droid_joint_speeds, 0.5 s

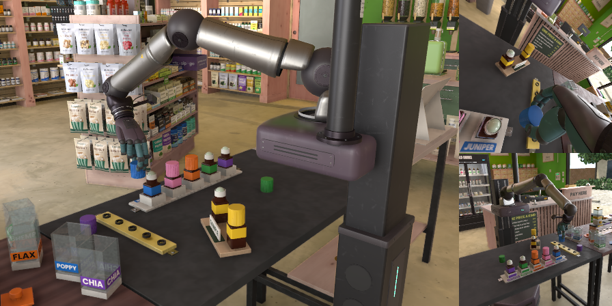R joints -27 74 -29 52 -135 -95 16, 557 182 156, 1 1 -100, -95 31 -1, 36, tips 15 22 124, 23 72 125, 6 73 125, -10 43 56, -22 42 51. Torso joints 832. Base. Camera -442 946 582, 62 -73 -30, -76 -65 0

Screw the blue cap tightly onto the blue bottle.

[-0.18, 0.14, -0.40, -0.04, -0.24, 0.01, -1.06, 0.78, 0.000, 0.000, 0.000, 0.000, 0.000, 0.000, 0.000, 0.000, 0.000, 0.000, 0.000, 0.000, 0.000, 0.000, 0.000, 0.001, 0.000, 0.000, 0.000]
